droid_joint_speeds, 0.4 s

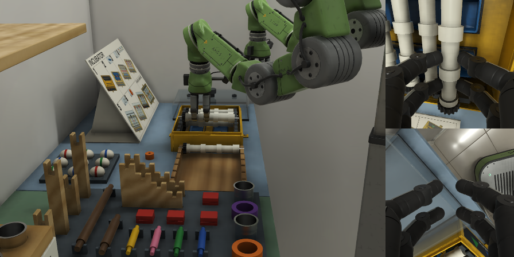R joints 32 -33 89 56 121 146 -77, 391 -391 962, 0 0 -100, -97 24 0, 14, tips 18 -15 147, 18 15 147, -18 15 146, -18 -15 146. L joints -29 -22 74 58 51 -127 9, 440 -37 931, 7 -17 -98, -39 90 -19, 14, tips 19 15 146, 18 -15 147, -18 -15 146, -18 15 146. Torso joints 753. Base. Camera -149 1117 1363, 44 -83 -34, -88 -47 -2

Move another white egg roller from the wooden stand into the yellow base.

[0.00, 0.00, 0.00, 0.00, 0.00, 0.00, 0.00, 0.89, 0.000, 0.000, 0.000, 0.000, 0.000, 0.000, 0.000, 0.000, 0.000, 0.000, 0.000, 0.000, 0.01, 0.03, -0.11, 0.01, -0.07, 0.12, -0.09, 1.00, 0.000, 0.000, 0.000, 0.000, 0.000, 0.000, 0.000, 0.000, 0.000, 0.000, 0.000, 0.000, 0.000, 0.000, 0.000, 0.000]
